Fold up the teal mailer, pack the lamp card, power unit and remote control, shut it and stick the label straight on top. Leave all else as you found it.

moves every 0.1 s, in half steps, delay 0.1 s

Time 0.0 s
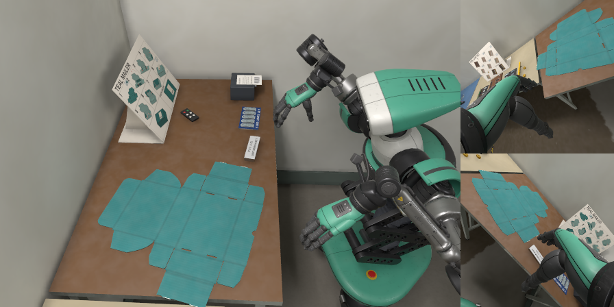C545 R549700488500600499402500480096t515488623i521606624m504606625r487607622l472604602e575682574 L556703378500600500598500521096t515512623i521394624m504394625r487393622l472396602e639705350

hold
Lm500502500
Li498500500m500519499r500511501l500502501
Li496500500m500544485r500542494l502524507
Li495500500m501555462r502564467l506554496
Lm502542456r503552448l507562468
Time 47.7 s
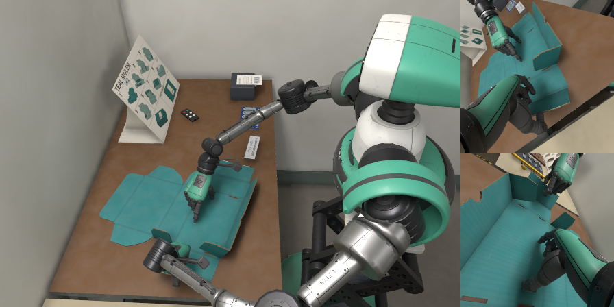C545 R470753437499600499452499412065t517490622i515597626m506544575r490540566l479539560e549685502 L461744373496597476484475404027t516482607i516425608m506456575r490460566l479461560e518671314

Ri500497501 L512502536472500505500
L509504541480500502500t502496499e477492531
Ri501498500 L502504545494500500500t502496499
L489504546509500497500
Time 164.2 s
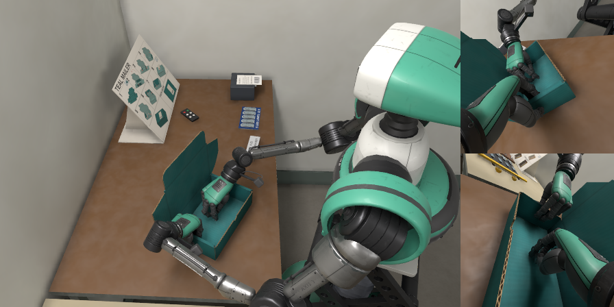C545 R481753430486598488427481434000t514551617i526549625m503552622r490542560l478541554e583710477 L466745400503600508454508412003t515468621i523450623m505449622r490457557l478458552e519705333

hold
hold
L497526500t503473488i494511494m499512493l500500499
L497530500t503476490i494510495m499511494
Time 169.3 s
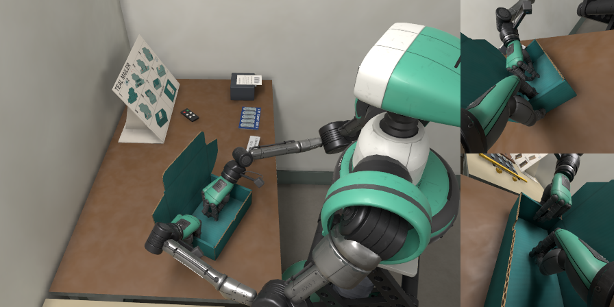C545 R481753430486598488427481434000t514550617i525550626m503551622r490542560l478541554e583710477 L466746400501600509454509412008t515472624i524450626m506449626r490459557l479461558e519705332

hold
hold
hold
Ri500499499 L494520494m500501499r500500503
L494510494496498493500t499500500i500501500m500501500r500500501e498502510
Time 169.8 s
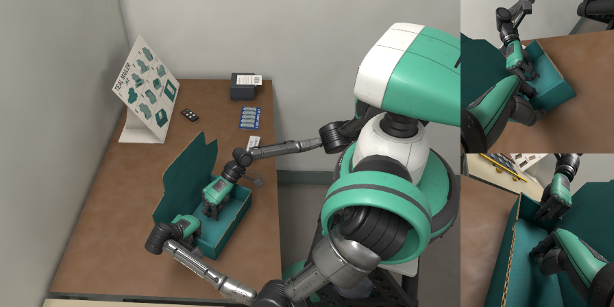C545 R481753430486598488427481434000t514550617i525550626m503551622r490542560l478541554e583710477 L466746400501600509454509412008t515472624i524450626m506449626r490459558l479461558e519705332

L494504494t500501500i500499500m500499500
Ri500499500 L494498497t500502500i500498500m500499500
L496492498t500503500i501495501m500498499
L499486501t500504500i500496500m500497499
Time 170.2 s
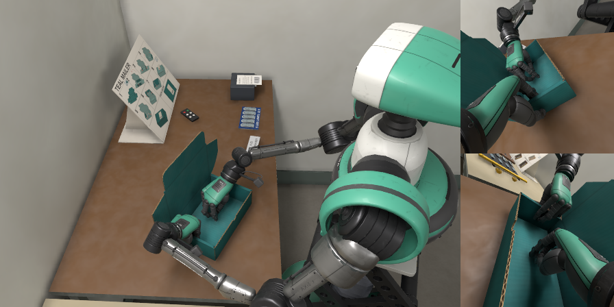C545 R481753429486598488427481434000t514550617i526549625m503552622r490542560l478541554e583710477 L465746399503600508455508411011t515474624i524448626m507447626r490459558l479461558e519705333

Rt496494501 L498482504t500507500i500488499m500489499r500500502
L498486504t500508500i499478497m500484499r500502503l500500501
L499492501t500504500i500482499m500487500r500502504
Rm499501501 Lt500500501i500491499r500502503
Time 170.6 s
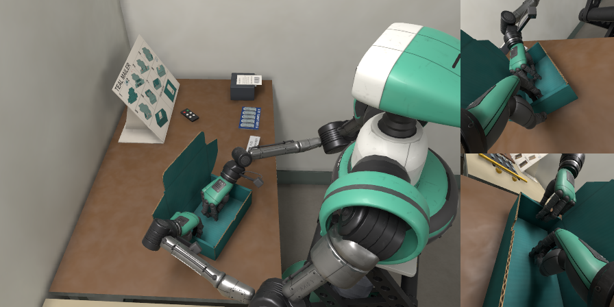C545 R481753429486598488427482434000t514549616i526549625m503551622r490542560l478541554e583710477 L466743400503600508455508411035t515481624i524431624m507433625r490460561l479461559e519705333

Lt500497500i500500501r500500502
Ri499500500 Lt500496500r500500502
Rt496496502m500501500 Lt500495500r500500502
Li500501500r500500502
L497502503t500498500
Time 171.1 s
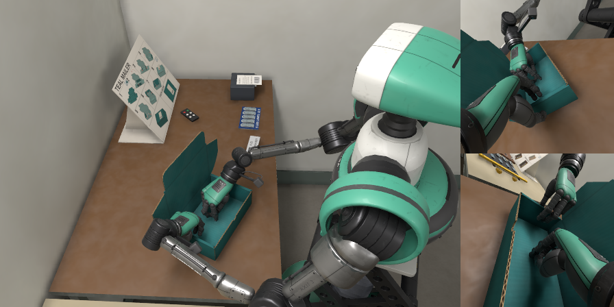C545 R481753429486598488427482434000t512546618i525549625m502552623r490542560l478541554e583710477 L466742400503600508455508411030t515476625i524431625m507431625r490461565l479461559e519705333

Lr500499501
Rt498499501 L497502503
Ri499501500 Lr500499501
Ll500500501
hold
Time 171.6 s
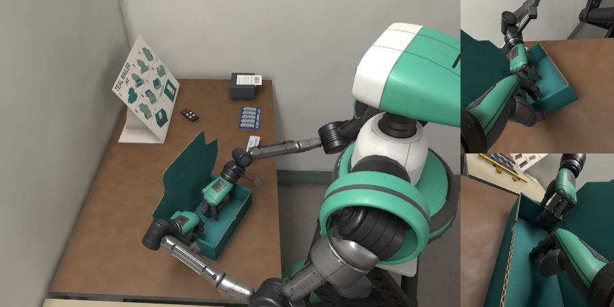C545 R481753429486598488427482434000t511546618i524549625m502553623r490542560l478541554e583710477 L466743400503600508455508411029t515475624i524431625m507431625r490460566l479461559e519705333

Rt498499500
R498502507t498494501i500505500m501503500r500500501l501499501 L499494501t500505500i500495500m500495500
R498474504503500497500t497477504i502520503m501519503r500499503l501499502 L497478500
R496446498t497463502i502533501m501535501r500498504l501498503 L497468500
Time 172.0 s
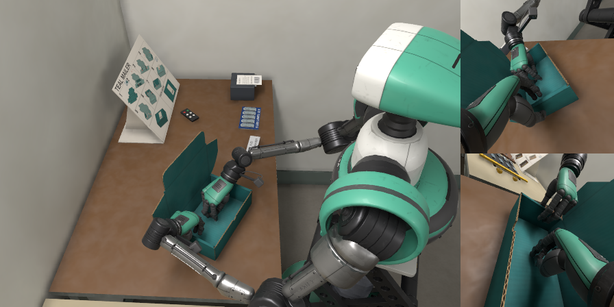C545 R481751430488599488427483434002t510539620i524556626m503558624r490541561l479540555e583710478 L465741400504600508455509411036t515479624i524428625m507427626r490460566l479461560e518705333

R497428494t500462501i500529500m500529500 L499462499
R499428493500498500500t503475500i498522498m501522499r500500502l500500502 L501462499
R499428493i498512498r500500502 L501462499
R499428493t503497501m502505500l500500501 L501466499
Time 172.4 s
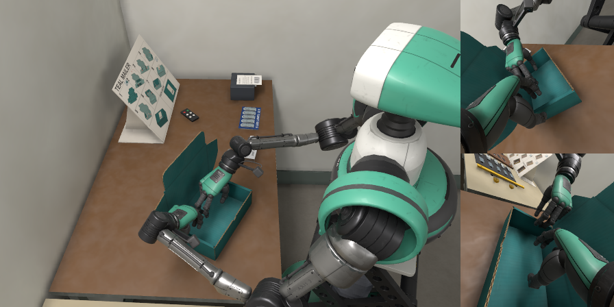C545 R480737428487599488428483433072t511503622i524588626m504591624r490540565l479539558e580708480 L465733400503600508455508411039t515480624i524426625m507426626r490460566l479461560e517703333

R499428493t502499501l500500501 L499466499
R499448496t502500501m501500500l500500501 L499474499
R500474497m501499501 L500486500
Rt501500501
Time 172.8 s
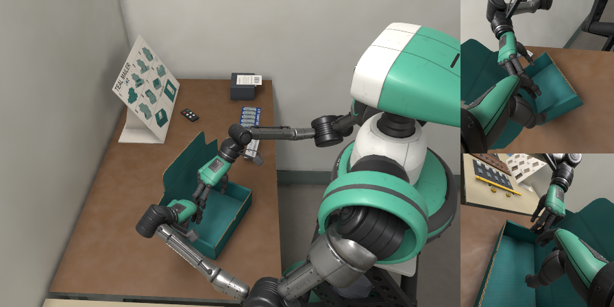C545 R480726427488599488428483433074t513502623i524591625m505592624r490540566l479539559e576706481 L465728400503600508455508411039t515480624i524426625m507426626r490460566l479461560e516702333

Rt501500501 L500500500
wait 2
Rt501501500
L501498499
hold
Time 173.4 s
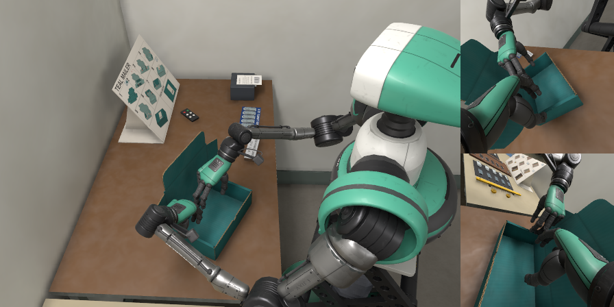C545 R480726427488599488428483433073t515503624i524591625m506591625r490540566l479539559e576706481 L465728400504600508455509411039t515480624i524426625m507426626r490460566l479461560e516702333

R500500500
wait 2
R526498539501508499500t500498500i500502500m501502500 L499498490508486500500
R551498579503516497500t500492500i500508500m501507500 L499496482516472502500
R566498600503520497500t500487500i500511500m500512500e587500550 L500494477520466503500
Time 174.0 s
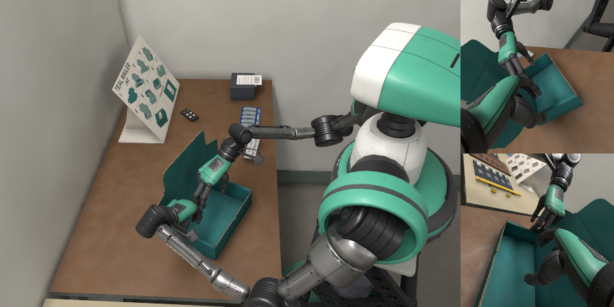C545 R483726432488599489425484436075t515502624i524592625m506592625r490540566l479539559e583706485 L465728398503599512461512409039t515480624i524426625m507426626r490460566l479461560e519704329

R569498600502520496500i500508500m500511500 L500492477521466505500
R566500600503522494500 L499494476521464505500
R563500600503522494500i500503500 L498496477523464503500
R564498599503520494500 L496498479523466503500
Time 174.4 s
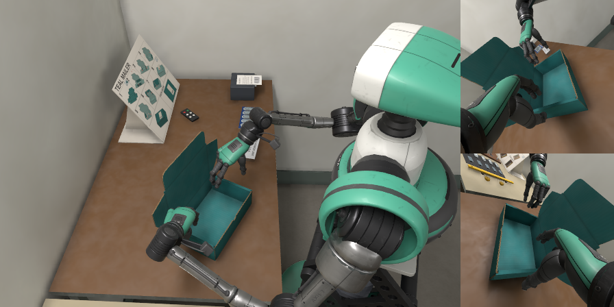C545 R497725453489599493416486447096t515490624i524602625m506604625r490540566l479539559e601703494 L465726394495596526483525405039t515480624i524426625m507426626r490460566l479461560e531709323

R566498600502520496500 L498496477520466503500
R564498602502520496500 L499496479520466503500e568524501
R562500602503522494500 L500496480520466503500
R552500603503522494500e572456520 L499498479520464503500
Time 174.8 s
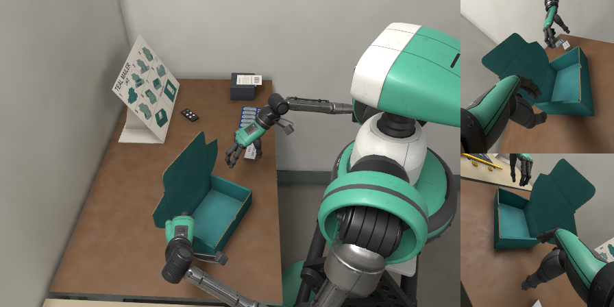C545 R510725473490599495409489460096t515490624i524604625m506604625r490540566l479539559e619694502 L464725391485591538505540408039t515480624i524426625m507426626r490460566l479461560e545714323

R540500606503520494500e556464512 L499496479520464503500
R526502608503520494500 L499496479521466505500
R513502612502520496500 L499498482521466505500
R500502616502520496500 L499498482520464503500e565504504
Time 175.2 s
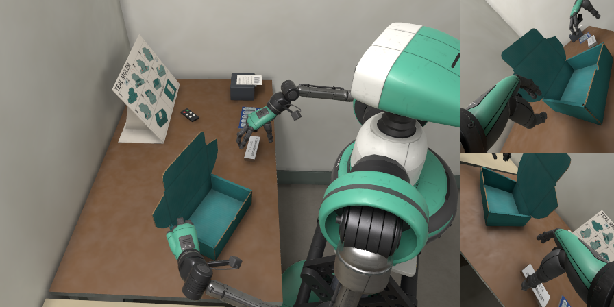C545 R518725494493600498404492474096t515490624i524604625m506604625r490540566l479539559e628688504 L463723387472584546525553419039t515480624i524426625m507426626r490460566l479461560e559717326

R492502616500522494500 L498498480520464503500e561494483
R489502616502522496500 L499496479521466505500e557488473
R489502616502520496500 L499496479521466505500e554486476
R489502616502520496500 L499496482520464503500e551486478
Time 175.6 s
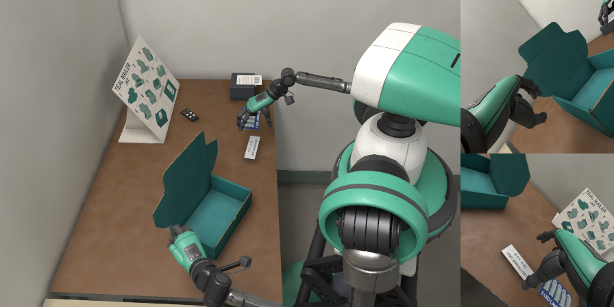C545 R517725518495600499401495488096t515490624i524604625m506604625r490540566l479539559e624686507 L462722383458576550542565436039t515480624i524426625m507426626r490460566l479461560e571715321

R489502616502520496500 L499498484518466505500e545490495
R488504614502520496500 L499498490511480503500
R488504614502520496500 L500500497504492502500
R488502614503522497500
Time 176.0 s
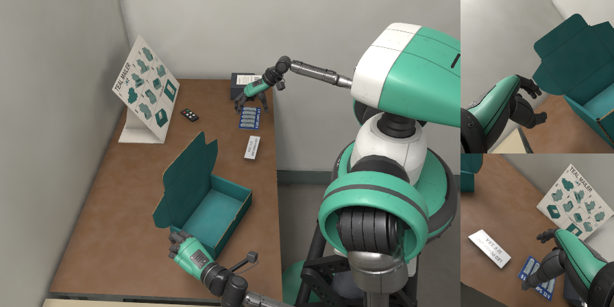C545 R516726542498600499400498502096t515490624i524604625m506604625r490540566l479539559e615685510 L462721380448570549551572452039t515480624i524426625m507426626r490460566l479461560e577714321

R489502607504520496500 L500500500
R493500568503512497500
R497500525
hold
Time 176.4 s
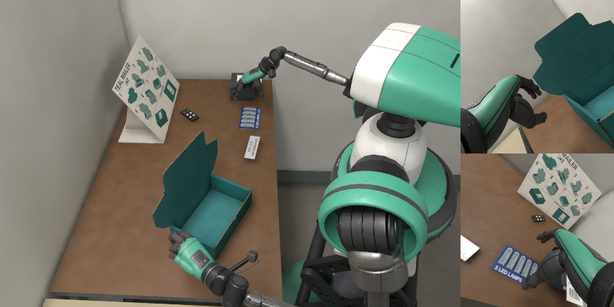C545 R514726560500600499401501513096t515490624i524604625m506604625r490540566l479539559e606684511 L461721380447570549551572452039t515480624i524426625m507426626r490460566l479461560e577714321

hold
R503546503
R504592507500502500500
R506608506
